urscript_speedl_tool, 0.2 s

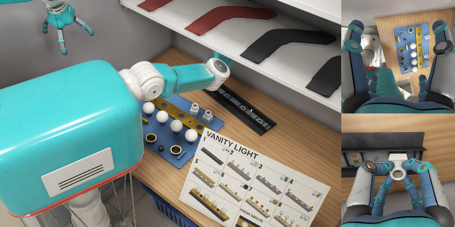R 222 1083 1251, -11 99 1, 9 0 100, 21, tips 0 -17 122, 17 0 123, 0 17 123, -17 0 123. L -312 646 942, 0 93 37, 4 -37 93, 126, tips 0 73 123, 73 0 123, 0 -73 123, -73 0 123. Base. Camera 1157, 1 73 68, 100 -2 0

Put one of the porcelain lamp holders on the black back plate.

speedl(in_tool([-0.002, 0.001, 0.023, 0.00, 0.03, 0.03]), a=5) # right
rq_move(242) # right
set_thumb([0.000, 0.000, 0.000]) # right
set_index([0.000, 0.000, 0.000]) # right
set_middle([0.000, 0.000, 0.000]) # right
set_ring([0.000, 0.000, 0.000]) # right
speedl(in_tool([0.000, 0.000, 0.000, 0.00, 0.00, 0.00]), a=5) # left
rq_move(0) # left
set_thumb([0.000, 0.000, 0.000]) # left
set_index([0.000, 0.000, 0.000]) # left
set_middle([0.000, 0.000, 0.000]) # left
set_ring([0.000, 0.000, 0.000]) # left
set_base([0.000, 0.000, 0.00])
